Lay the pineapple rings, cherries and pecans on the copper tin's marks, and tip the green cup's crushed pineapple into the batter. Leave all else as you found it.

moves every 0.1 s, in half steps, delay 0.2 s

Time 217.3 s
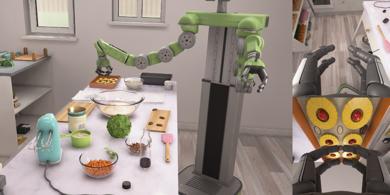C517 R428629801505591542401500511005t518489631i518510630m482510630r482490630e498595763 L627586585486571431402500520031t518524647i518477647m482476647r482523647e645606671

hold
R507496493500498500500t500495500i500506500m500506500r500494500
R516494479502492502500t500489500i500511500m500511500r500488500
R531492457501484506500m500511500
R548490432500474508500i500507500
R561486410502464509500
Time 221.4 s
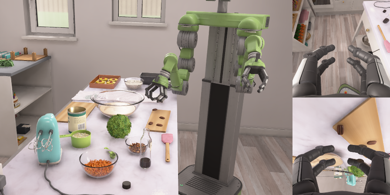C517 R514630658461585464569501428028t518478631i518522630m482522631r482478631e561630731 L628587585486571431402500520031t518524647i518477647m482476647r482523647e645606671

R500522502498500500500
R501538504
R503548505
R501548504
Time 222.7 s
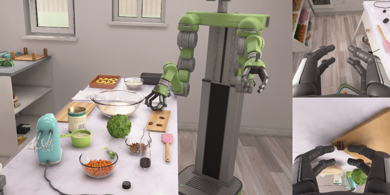C517 R514643658462585463569500428025t518480630i518521630m482521631r482479631e564634739 L628587585486571431402500520031t518524647i518477647m482476647r482523647e645606671

Rt500502498i500495498m500495497r500505497
R500502502500500500500
hold
Rt500503500i500496499m500498500r500503500
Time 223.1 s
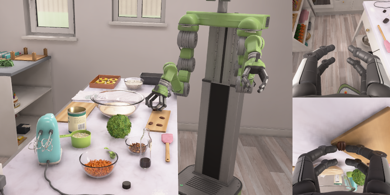C517 R514643658462585464569500427015t518485629i518516629m482515629r482485629e564634738 L628587585486571431402500520031t518524647i518477647m482476647r482523647e645606671

Rm500498500r500502500
Ri500495499
Rt500504499i500494498m500498500r500502500
R500500502
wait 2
R500498502
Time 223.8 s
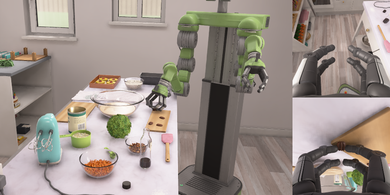C517 R514643658462585463569500427014t518486630i518516630m482510628r482490628e564634738 L628587585486571431402500520031t518524647i518477647m482476647r482523647e645606671

R500492502
R499476504i500494498
R496458509498504500500t500502500i500496499m500502501r500498501
R486448528498512500500r500497501
R472448549496524499500
R454458577494538499500
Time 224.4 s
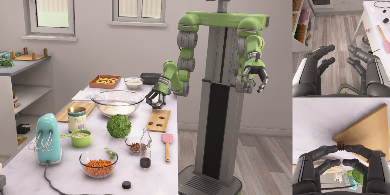C517 R513637659461585464567499426014t518486630i518516630m482511628r482490628e563633736 L628587585486571431402500520031t518524647i518477647m482476647r482523647e645606671

R442470597494550499500
R434478609492556498500t500503498i500495497m500499500r500501500
R430484615492560498500i500494497r500502499
R430486617494564499500t500504498m500498499
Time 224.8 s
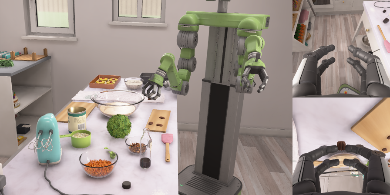C517 R504629676453584472543495410014t518486631i518516631m482512629r482488629e562632740 L628587585486571431402500520031t518524647i518477647m482476647r482523647e645606671

R428486616494566501500i500493497m500498499r500503499
R428488616494566501500
R428490616494566499500
R428492616495566497500i500493496e469482500 Le500502500
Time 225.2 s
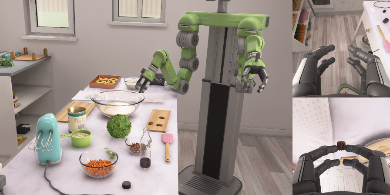C517 R489626701445583491500489401014t518486630i518516631m482510628r482490628e560631743 L628587585486571431402500520031t518524647i518477647m482476647r482523647e645606671

R426492618496566497500
R426494618496564497500
R426496618496562497500
R428498618499562496500
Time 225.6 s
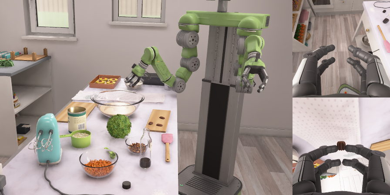C517 R474625725448584512455485412013t518486631i518516630m482510628r482491628e552627743 L628587585486571431402500520031t518524647i518477647m482476647r482523647e645606671

R426500618499560494500
R426502618497558493500
R426504618497556493500
R426506618498554491500
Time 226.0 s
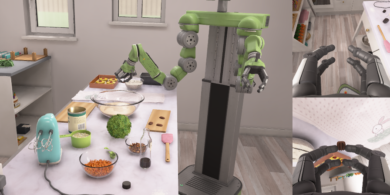C517 R459625750461587530421486440013t518486631i518516630m482510628r482491628e536621745 L628587585486571431402500520031t518524647i518477647m482476647r482523647e645606671

R427506620500552492500
R427508620500552492500
R428508618500550490500
R431508611500544490500
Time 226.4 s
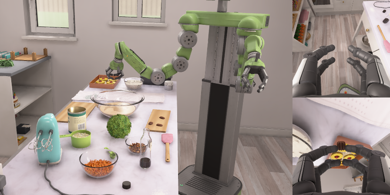C517 R444627775482590540404492474013t518486631i518516630m482510628r482491628e516612752 L627586585486571431402500520031t518524647i518477647m482476647r482523647e645606671

R440506598500538492500
R457504573499528496500
R475500546500518498500
R490498520
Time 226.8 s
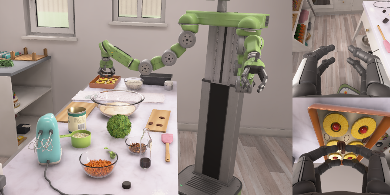C517 R430629797503591542400500506013t518486631i518516630m482510628r482491628e500597762 L627586586486571431402500520031t518524647i518477647m482476647r482523647e645606671

hold
R502498500500500502500i500494497m500501500r500499501
Rt500502498i500496498m500503501r500497501
hold
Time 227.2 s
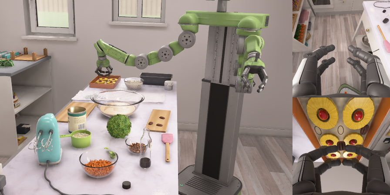C517 R428629801505591542401501511013t518486631i518516630m482510628r482491628e498594763 L627587585486571431402500520031t518524647i518477647m482476647r482523647e645606671

R504500503r500497501
R504508501t501502499
R502520500
R502538500502500502500
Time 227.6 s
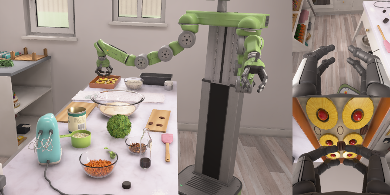C517 R428630802505591542401501511014t518486630i518516630m482512629r482488629e498595763 L627586585486571431402501520031t518524647i518477647m482476647r482523647e645606671

R504548501
R504550501
R502542500
R502528500
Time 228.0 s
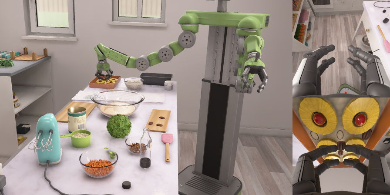C517 R428638802505591542401500511014t519486630i518516630m482512629r482488629e500598763 L627586585486571431402500520031t518524647i518477647m482476647r482523647e645606671

R504514501
R504504501
hold
hold
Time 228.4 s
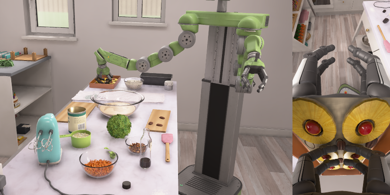C517 R428644802504590542401500511014t519486630i518516630m482512629r482488629e501600763 L627586585486571431402500520031t518524647i518477647m482476647r482523647e645606671

hold
hold
R504496499
hold
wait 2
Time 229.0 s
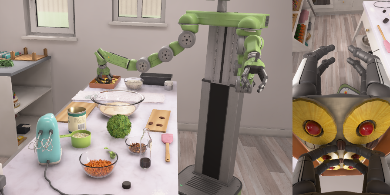C517 R428644801504591542401500511014t519486630i518516630m482512629r482488629e501600763 L627586585486571431402500520031t518524647i518477647m482476647r482523647e645606671

Rt500501500i500498499
R504500501t500500501i500499500
Rt500499500i500501500m500501500r500499500
Rt500498499i500502500m500502500r500498500
Rt500496499i500504500m500504500r500495500
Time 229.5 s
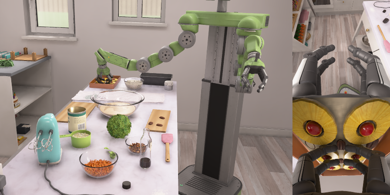C517 R428644801504591542401500511014t519485631i518515631m482512629r482488629e501600763 L627586585486571431402500520031t518524647i518477647m482476647r482523647e645606671

R502496500t500491500i500509500m500510501r500490501
R502490500t500488501i500511500m500513501r500487501
R502480498m500511501r500489501
R505460493500498500500m500507501
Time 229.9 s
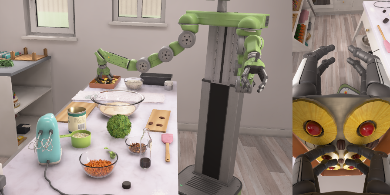C517 R428644801504591542401500511031t519477630i518523631m482521630r482479630e501600763 L627586585486571431402500520031t518524647i518477647m482476647r482523647e645606671

R510444482500494502500
R521438457499486504500t499500500
R530444431499476504500
R539456404501466506500
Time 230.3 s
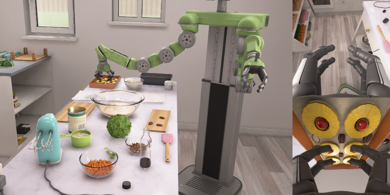C517 R430634797501591542400498506041t519471631i518528631m482528630r482472630e502601761 L627586585486571431402501520031t518524647i518477647m482476647r482523647e645606671

R547468385500460508500
R551476376499456506500
R549476375499454506500
R549476377499454506500
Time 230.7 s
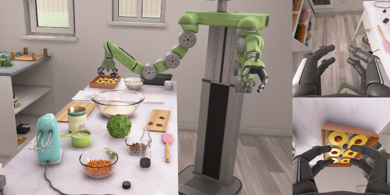C517 R438626774483590540403492478040t518472631i518528631m482528631r482472630e513611750 L627587585486571431402501520031t518524647i518477647m482476647r482523647e645606671

R551478378501454504500
R553480378502454502500
R553480378500452502500
R555478378498452502500
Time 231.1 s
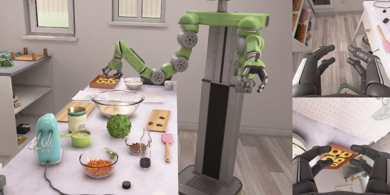C517 R447622748467589533416488447040t518472631i518528631m482528631r482472630e526615741 L627586585486571431402501520031t518524647i518477647m482476647r482523647e645606671

R557480379500452502500
R559480379500452500500
R560480381500450500500
R564480384500450498500
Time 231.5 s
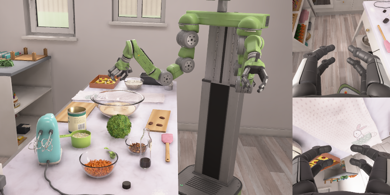C517 R458617722457588519439487422040t518472631i518528631m482528631r482472630e536614735 L628587585486571431402501520031t518524647i518477647m482476647r482523647e645606671

R566482385500450498500
R570482385501450496500
R571482388503450496500
R573486390503450496500
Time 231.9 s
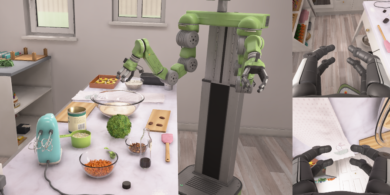C517 R471613697453588504470488405040t518472631i518528631m482528631r482472630e543611730 L628587585486571431402500520031t518524647i518477647m482476647r482523647e645606671

R577492391503450496500
R578498393503450495500
R580502394505448493500
R580506396505450493500
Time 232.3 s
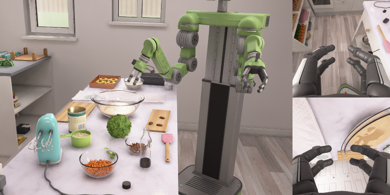C517 R486611674456589491505492400040t518472631i518528631m482528631r482472630e548609724 L628587585486571431402500520031t518524647i518477647m482476647r482523647e645606671

R582508396505450495500
R584510396507450495500
R583514398507452493500
R580528404507456493500
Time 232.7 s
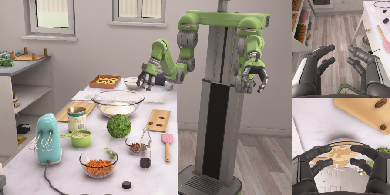C517 R503613651465592481540497408040t518472631i518528631m482528631r482472630e551606715 L628587585486571431402500520031t518524647i518477647m482476647r482523647e645606671

R575544411507458493500
R563558427507464495500
R548566442505472495500
R532558462503482496500
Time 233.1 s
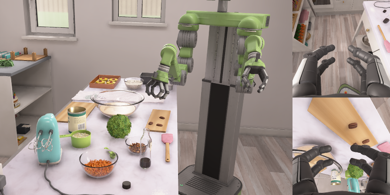C517 R519622632475594479565500424040t518472631i518528631m482528631r482472630e554608705 L628587585486571431402500520031t518524647i518477647m482476647r482523647e645606671

R518540479500490498500
R507520493
R502506502
hold
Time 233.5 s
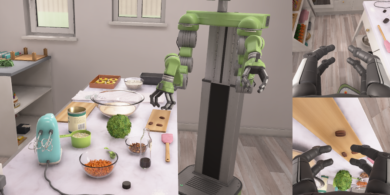C517 R524631626478595479571501430040t518472631i518528631m482528631r482472630e556612702 L628587585486571431402500520031t518524647i518477647m482476647r482523647e645606671

hold
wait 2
R499500504
R497500504
hold
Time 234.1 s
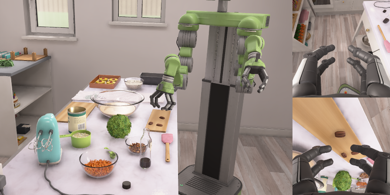C517 R523631626478595478571500430040t518472631i518528631m482528631r482472630e556612703 L628587585486571431402500520031t518524647i518477647m482476647r482523647e645606671

R499498504
hold
hold
R500510502
R500522502
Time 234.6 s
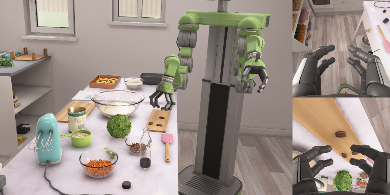C517 R523631626478595478571500430040t518472631i518528631m482528631r482472630e556612703 L628587585486571431402500520031t518524647i518477647m482476647r482523647e645606671

R498536502
R497546504
R499546504
R499538504
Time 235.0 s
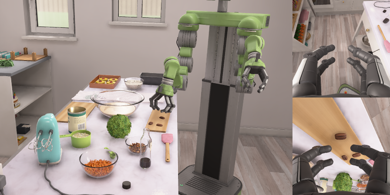C517 R523637626478595478571500430040t518472631i518528631m482528631r482472630e556616705 L628587585486571431402500520031t518524647i518477647m482476647r482523647e645606671

R500524502
R500512502
R502506502
R502504502500498500500
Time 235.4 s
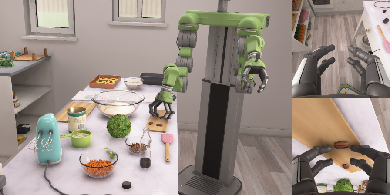C517 R523644626478595478571500430040t518472631i518528630m482528631r482472630e556618707 L628587585486571431402500520031t518524647i518477647m482476647r482523647e645606671

Rt501500500
hold
Rt500503500i500498501m500497500r500503500
Rt500509500i500492501m500492500r500508500
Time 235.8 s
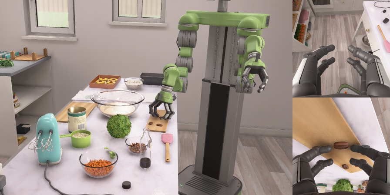C517 R523644626478595478572500430040t519472630i518528630m482528631r482472630e556618707 L628587585486571431402500520031t518524647i518477647m482476647r482523647e645606671

R499502504t500512500i500489501m500488500r500512500
R499502504i500489501m500488500r500512500
Rt500501500i500495500m500496500r500504500
Rt500497499i500497498m500500499r500500499
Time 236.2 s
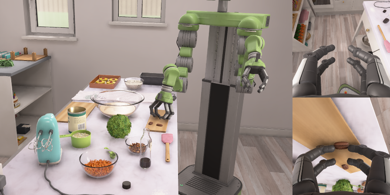C517 R523644626478595478572500430026t519480631i518522631m482517631r482482631e556618706 L628587585486571431402500520031t518524647i518477647m482476647r482523647e645606671

Rt500499497i500494496m500499497r500501497
Ri500495497
Rt500505499i500493498m500494498r500505498
Ri500493499m500496499
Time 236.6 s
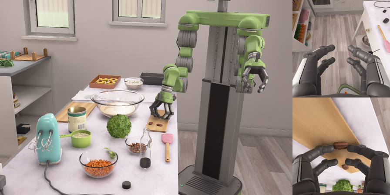C517 R523645626478595478572500430026t519478629i518520629m482515628r482485628e556618707 L628587585486571431402500520031t518524647i518477647m482476647r482523647e645606671

hold
hold
hold
hold
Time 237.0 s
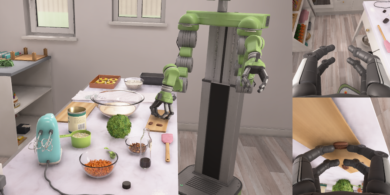C517 R523644626478595478572500430026t519478630i518520630m482512628r482488627e556618707 L628587585486571431402500520031t518524647i518477647m482476647r482523647e645606671

hold
R500498502
R499490504
R499468504
R496444507
R488414520498502502500
R478398538496504501500
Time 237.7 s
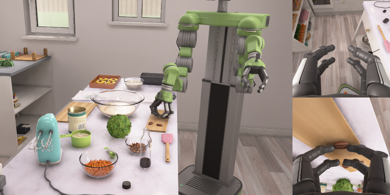C517 R523640626478595478572500430025t519478631i518520631m482512627r482488627e556616705 L628587585486571431402500520031t518524647i518477647m482476647r482523647e645606671

R463402564493504503500
R446418587493506503500
R432442607493510505500
R423464619493514507500
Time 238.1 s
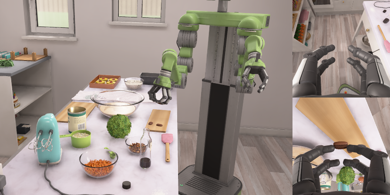C517 R517621636476594475570499429025t519478631i518520631m482512627r482489627e553610710 L628587585486571431402500520031t518524647i518477647m482476647r482523647e645606671

R420482627493516507500
R419490629495518507500
R419498629496522507500
R421504629498524508500
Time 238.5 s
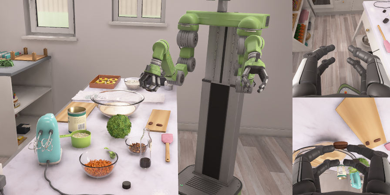C517 R501614660470591471563496422025t519478631i518520631m482512627r482489627e550612725 L628587585486571431402500520031t518524647i518477647m482476647r482523647e645606671

R423510632499526506500
R427512632501526506500i500492496
R430514635501528504500
R432514637503528505500
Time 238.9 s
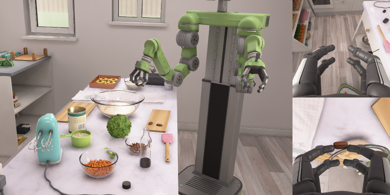C517 R485615687461589475549497413025t519478631i518520631m482512627r482489627e549617736 L628587585486571431402500520031t518524647i518477647m482476647r482523647e645606671

R436514638504528503500
R440512639504528503500
R443512642504530501500
R447512642504528499500
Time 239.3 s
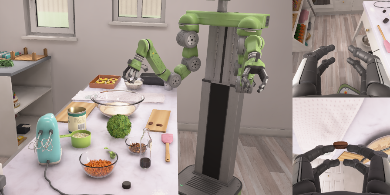C517 R471617716455588483532498405025t519478631i518520631m482512627r482489627e547620744 L628587585486571431402500520031t518524647i518477647m482476647r482523647e645606671

R449514643506526499500
R453514644507526497500
R455512644505524495500
R459512647503522495500
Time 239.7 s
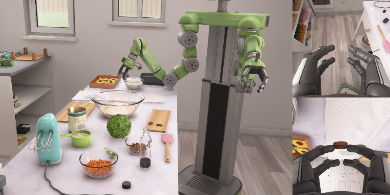C517 R460620745454589494514501401025t519478631i518520631m482512627r482489627e541620752 L628587585486571431402500520031t518524647i518477647m482476647r482523647e645606671

R461514647502520492500
R463514648502518492500
R462514650502516490500
R463514648500514490500
